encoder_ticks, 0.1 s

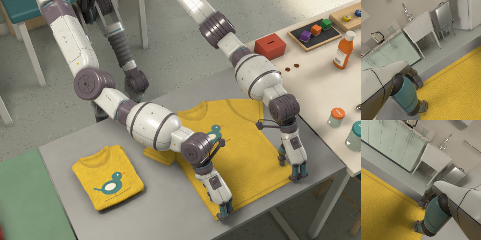R joints 92 7 -51 41 28 -58 33, 1042 -62 27, 0 0 -100, 100 -5 0, 44, tips 22 26 153, 29 90 155, 6 91 154. L joints 90 13 -31 35 31 -55 4, 1058 245 22, -1 1 -100, -100 6 1, 43, tips 22 -26 153, 29 -90 154, 6 -90 154. Torso joints 420. Base. Camera 1600 -558 1432, -53 33 -78, 53 85 -1
3097,2126,1465,2519,2366,1384,2425,44,22,26,153,29,90,155,6,91,154,3075,2196,1690,2451,2399,1423,2091,43,22,-26,153,29,-90,154,6,-90,154,420,0,0,2048

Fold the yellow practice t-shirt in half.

3096,2122,1465,2510,2365,1391,2423,45,22,25,153,29,90,155,6,91,154,3077,2192,1691,2436,2400,1431,2086,44,22,-26,153,29,-90,155,6,-89,154,420,0,0,2048
